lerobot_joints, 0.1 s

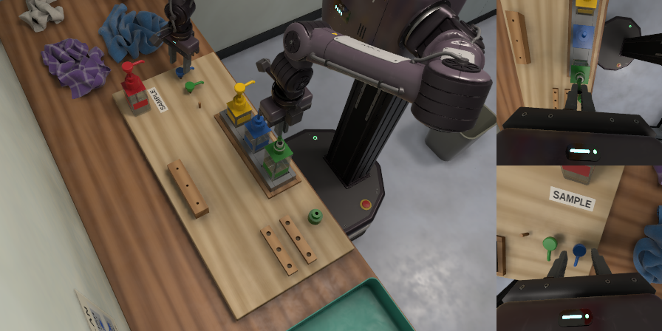R joints 99 65 -123 106 -60 -7 109, 452 -333 95, 12 0 -99, 33 -94 4, 46. L joints 127 31 -118 125 -67 22 91, 378 103 266, 0 0 -100, -100 -1 0, 6. Torso joints 789. Base. Camera 770 558 1168, -26 -40 -88, -86 50 3
{"right_j1.pos": 98.7, "right_j2.pos": 65.4, "right_j3.pos": -122.8, "right_j4.pos": 105.8, "right_j5.pos": -59.6, "right_j6.pos": -7.2, "right_j7.pos": 108.6, "right_grip.pos": 42, "left_j1.pos": 127.3, "left_j2.pos": 31.4, "left_j3.pos": -117.5, "left_j4.pos": 125.0, "left_j5.pos": -66.7, "left_j6.pos": 21.6, "left_j7.pos": 91.1, "left_grip.pos": 6, "t1.pos": 789.0, "forward.pos": 0.0, "left.pos": 0.0, "turn_left.pos": 0.0}

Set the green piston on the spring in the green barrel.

{"right_j1.pos": 98.8, "right_j2.pos": 65.4, "right_j3.pos": -122.8, "right_j4.pos": 105.8, "right_j5.pos": -59.6, "right_j6.pos": -7.2, "right_j7.pos": 108.7, "right_grip.pos": 42, "left_j1.pos": 127.4, "left_j2.pos": 31.6, "left_j3.pos": -117.5, "left_j4.pos": 125.2, "left_j5.pos": -66.7, "left_j6.pos": 21.6, "left_j7.pos": 91.0, "left_grip.pos": 0, "t1.pos": 789.0, "forward.pos": -0.1, "left.pos": 0.1, "turn_left.pos": 0.0}
